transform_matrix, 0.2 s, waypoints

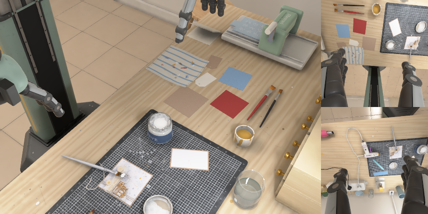R 522 -422 343, 0 0 -100, 0 100 0, 126, tips 0 -75 145, 23 74 147, 0 74 147, -23 74 147. L 587 48 332, 0 0 -100, 0 -100 0, 126, tips 0 76 145, 23 -74 147, 0 -74 147, -23 -74 147. Camera 918 -558 772, -40 55 -74, 81 59 0
right matrix: -1.000 -0.001 -0.001 0.522 -0.001 1.000 0.002 -0.422 0.001 0.002 -1.000 0.343; gripper: 0.126; thumb: 0.000 -0.075 0.145; index: 0.023 0.074 0.147; middle: 0.000 0.074 0.147; ring: -0.023 0.074 0.147
left matrix: 1.000 -0.001 0.000 0.587 -0.001 -1.000 -0.001 0.048 0.000 0.001 -1.000 0.332; gripper: 0.126; thumb: 0.000 0.076 0.145; index: 0.023 -0.074 0.147; middle: 0.000 -0.074 0.147; ring: -0.023 -0.074 0.147

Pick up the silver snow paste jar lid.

right matrix: -1.000 -0.001 -0.001 0.523 -0.001 1.000 0.001 -0.422 0.001 0.001 -1.000 0.321
left matrix: 1.000 -0.001 0.000 0.587 -0.001 -1.000 -0.001 0.047 0.000 0.001 -1.000 0.309
